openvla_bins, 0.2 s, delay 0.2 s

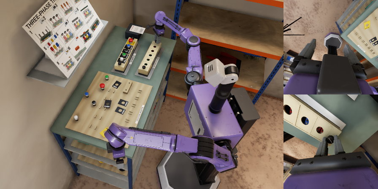R 120 -416 1927, -7 65 75, -40 -71 58, 23. L -103 277 1128, -3 59 81, -18 -80 58, 94. Base. Camera 1397, 3 -59 -81

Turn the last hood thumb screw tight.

127 129 127 126 113 110 91 128 128 128 128 128 128 255 128 128 128
